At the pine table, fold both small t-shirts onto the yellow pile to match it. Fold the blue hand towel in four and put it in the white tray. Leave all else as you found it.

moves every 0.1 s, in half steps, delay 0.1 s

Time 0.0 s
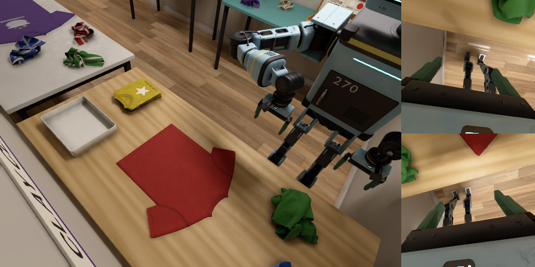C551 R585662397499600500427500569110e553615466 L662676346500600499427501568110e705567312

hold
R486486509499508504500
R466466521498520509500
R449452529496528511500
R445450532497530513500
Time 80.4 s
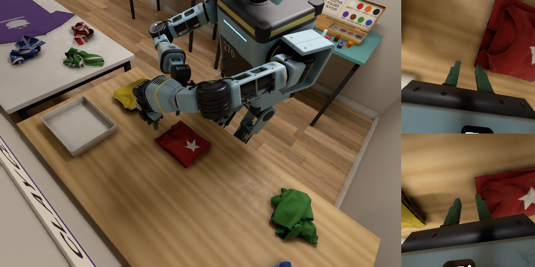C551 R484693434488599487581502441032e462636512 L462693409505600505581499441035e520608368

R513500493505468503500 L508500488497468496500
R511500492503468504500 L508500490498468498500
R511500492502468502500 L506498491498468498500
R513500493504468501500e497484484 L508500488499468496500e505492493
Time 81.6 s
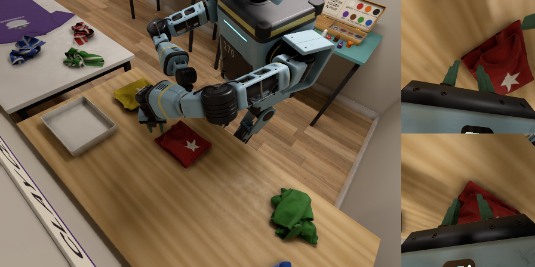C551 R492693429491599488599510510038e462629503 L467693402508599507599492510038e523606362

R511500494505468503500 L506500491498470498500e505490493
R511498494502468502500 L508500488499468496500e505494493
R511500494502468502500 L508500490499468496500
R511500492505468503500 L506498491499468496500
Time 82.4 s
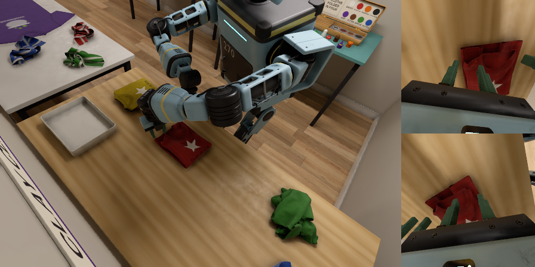C551 R497693426491599490583513555044e462625496 L471693398508599508583489555044e526604359

R511500492504470501500 L508500488500468498500
R511502492504470501500 L508502490499472496500e505492493
R511508492502480500500 L509510492498482498500
R508516490504494497500 L511518496496494503500
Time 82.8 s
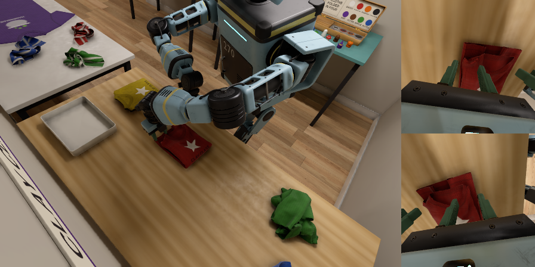C551 R499693424492599491569512572044e463624493 L472693396508599509569488572044e527603357

R506520489504500497500 L511520494
R508522488504500497500 L513522493496500503500
R508522488504500497500 L511522494496500503500
R506520491 L511520496496500503500
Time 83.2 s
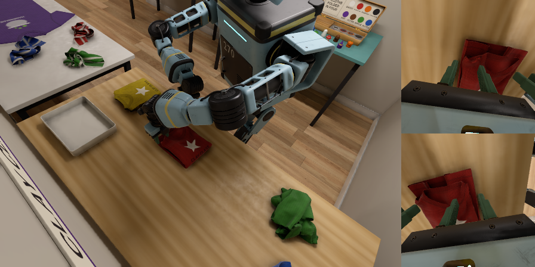C551 R500698422494600494568509573044e466627489 L475698394506600506568491573044e528605356

R503512493502500498500
R502504498 L504504499
hold
hold
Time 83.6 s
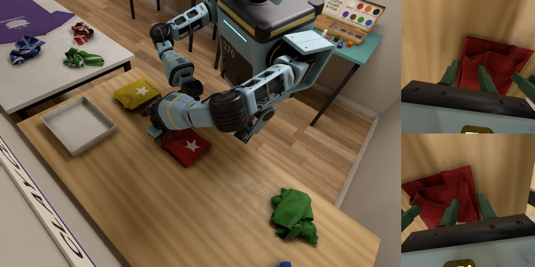C551 R501700421495600495568507573044e467628489 L476700394505600505568493573044e529605355

R496512503 L500512502
R495524503 L499524504
R493528506 L499530506
R495526505 L499524504
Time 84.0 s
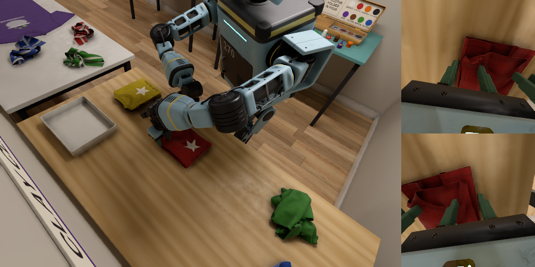C551 R500704422495600495568507573044e467629489 L476704395505600505568493573044e528608357

R497516505 L500516502
hold
hold
R500500500
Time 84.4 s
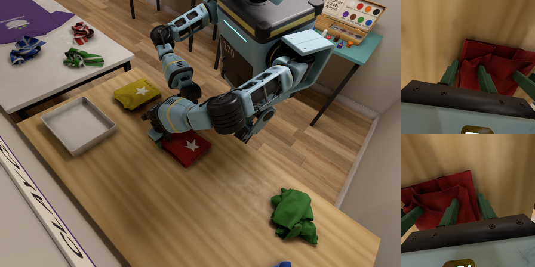C551 R500706422495600495568507573044e467630490 L476706395505600505568493573044e528609357

R500502500 L500502502
R500506500 L500506502
R500510500 L500510500
R500510500 L500514498
R500512500 L500514500
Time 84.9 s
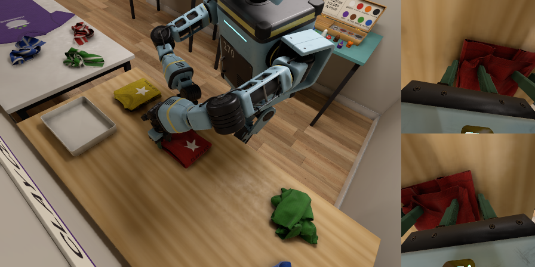C551 R500707422495600495568507573044e467631490 L476707395505600505568493573044e528611358

R500512500 L500514500
R502512500 L498514500
Le497500505
R500508500
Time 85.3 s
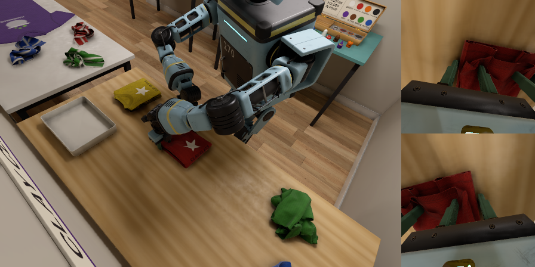C551 R500709422495600495568507573044e468632490 L476709395505600505568492573044e527611358

L500510498
hold
hold
hold
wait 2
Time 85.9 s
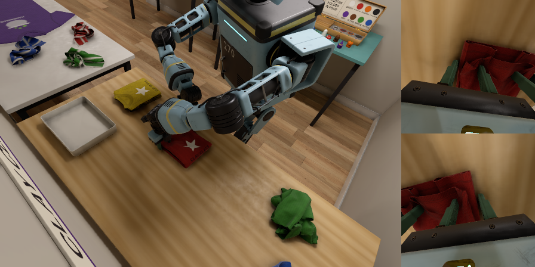C551 R500709422495600494568508573044e468632490 L476709395506600506568492573044e527611358

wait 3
R498506500500500500495 L502508500498500502495
R498504498500500500490 L502506502500500502490
R497504496 L502506502500500500500
R498506498500500500490 L502506500500500500490
R497506496 L502506502500500500490
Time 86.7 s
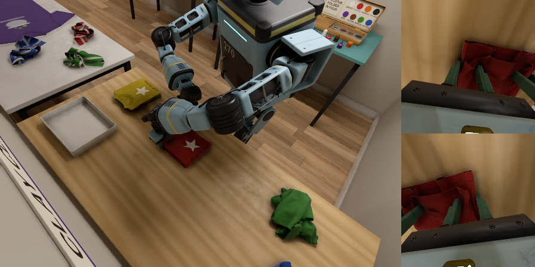C551 R499708421494600493568509572028e468632490 L476709396506600506568491573028e527611358

R498506498500500500497 L502508500502500500497
R498506498498500502500 L502508502502500498500
R498506498498500502495 L502508502502500498495
R498506498498500502500 L502508502504500497500
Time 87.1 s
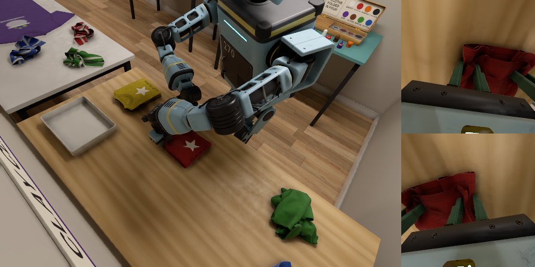C551 R498708421492599491568512572019e468632490 L477709397508599508568489572019e527612358

R498506498498500502496 L502506500504500497496
R498506498496500503500 L504508501504500497500
R498506498496500503492 L502508502504500497492
R498506498495500505492 L502506502505500495492
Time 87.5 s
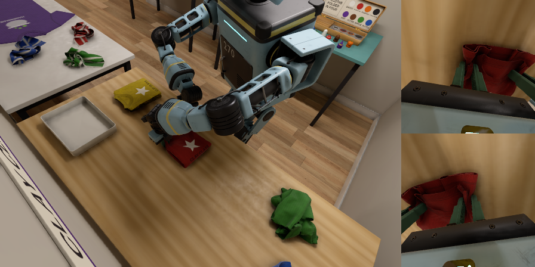C551 R498708420490599489568515572010e468632490 L477709397510599511568485572010e528613358

R498508500495500505500 L504508501507500494500
hold
hold
hold
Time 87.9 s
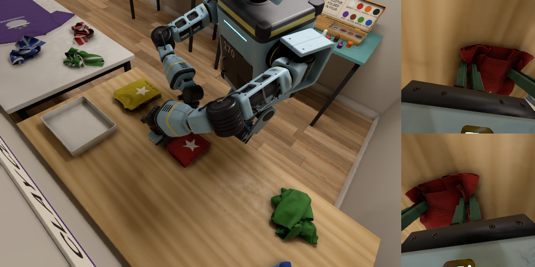C551 R498708420487598486567519571009e467632491 L478709397512598514567481571008e528614358

L502508500500500498500
hold
hold
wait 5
R500498502500500500500 L504496497
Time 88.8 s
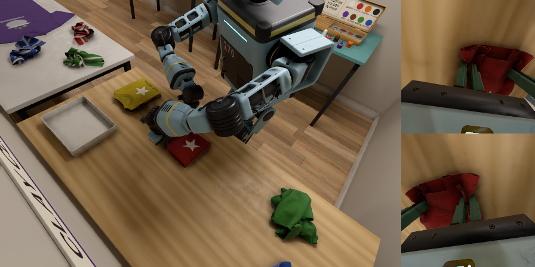C551 R498708420487598486567519571009e467632491 L478709397513598514567481571008e528614358

R500488500 L504486497
R502482500 L502480498
R502478500500500502500 L502476498502500500500
R502476500 L502474498
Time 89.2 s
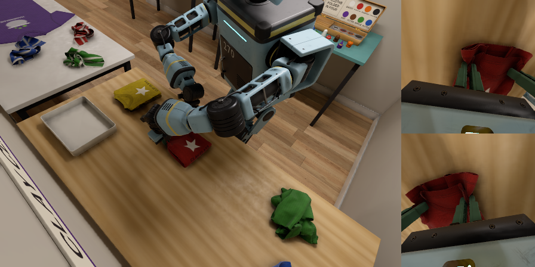C551 R498704420486598486567520571008e467630490 L478705397513598514567480571007e529612356

R502476500e495480497 L502476498
R504478499498500500500 L500476498
R504480499 L502478498502500498500
R502488500 L502488500
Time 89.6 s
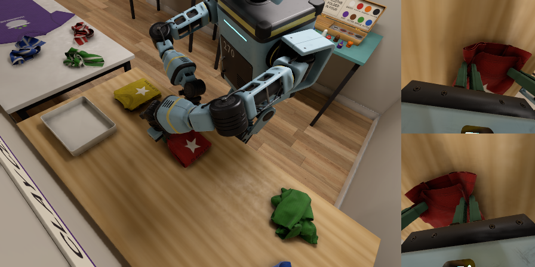C551 R499699419486598484567521571008e466627490 L478700396514598515567479571007e530609355

hold
R500500500
hold
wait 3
R504484497502500502500 L503482495500500502500e506482491
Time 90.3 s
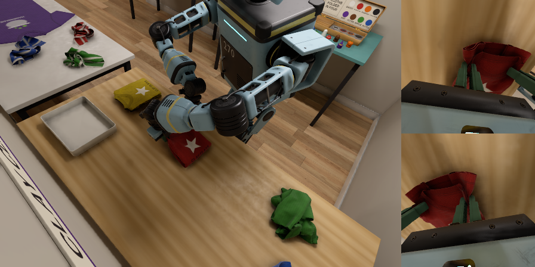C551 R498699419486598485567521571008e466626490 L478699396514598515567479571007e530609355

R507466494505500503500 L507464493503500504500e514470481
R511456492505500505500 L508456490505500505500e521468475
R511458492505500505500 L511460492505500505500
R509458492505500505500 L509458492503500504500
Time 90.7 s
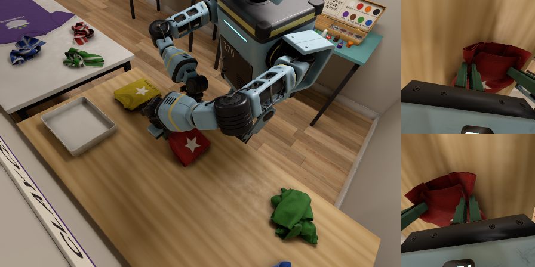C551 R500692418483598487566521572008e466622486 L480692395511598518568479571007e534602350

R509458492 L509458492503500504500
R507456494505498503500 L509456492505498505500
R505454495505496505500 L507454493505498505500
R505454495505496505500 L507454494505498503500
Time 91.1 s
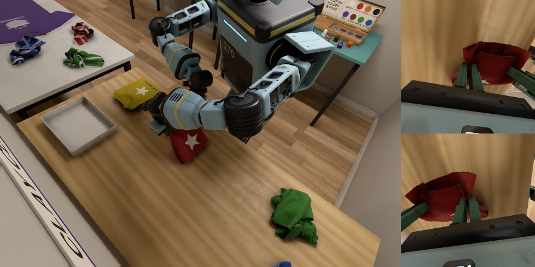C551 R501682417480598490565521573008e467616482 L482682393508598521568480571007e539598346

R505456497505498505500 L507454494505498503500e522474485
R505454497503498505500 L507454494505496503500
R504454499503496504500 L507456494503496504500
R492458510502488502500 L506460499502488502500
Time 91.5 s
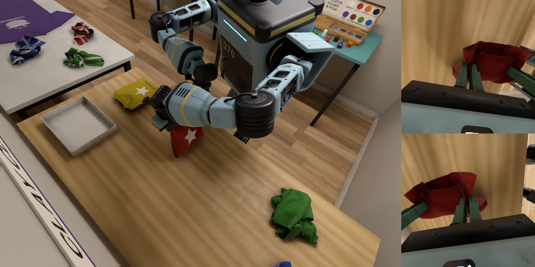C551 R503672416476597492563521575008e467610479 L483673392504597524567479572007e544593342

R481462518502478502500 L501462506500478502500
R477466525500474500500 L498464511500474500500
R477464525500474500500 L498462513500474500500
R475464526500474500500 L500464512500474500500e508472500
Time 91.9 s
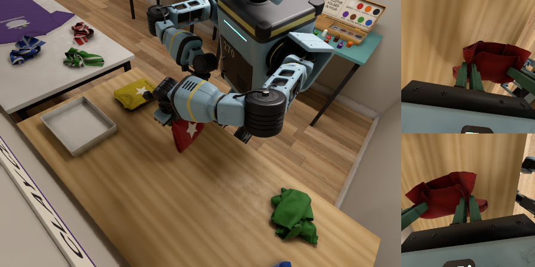C551 R499664420477597489550521584008e463604486 L483664393499597525555480581007e547588341

R476464523500474500500 L502464510500474500500e508470500
R476464521500474498500 L502464510500474498500
R476466521502474500500 L502468512502476498500
R474466522500474500500 L501466514500476500500
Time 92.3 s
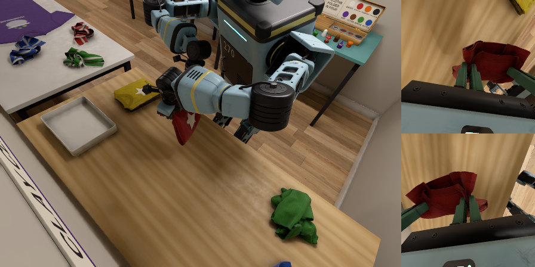C551 R494656425480597485533521592008e458599495 L484657396495597524538480590007e549583341

R476472521500474500500 L503472514500474500500
R476484521502474500500 L501484514500474500500
R473494520500474500500 L501494514500474500500
R475500517500474500500 L503500516500474498500
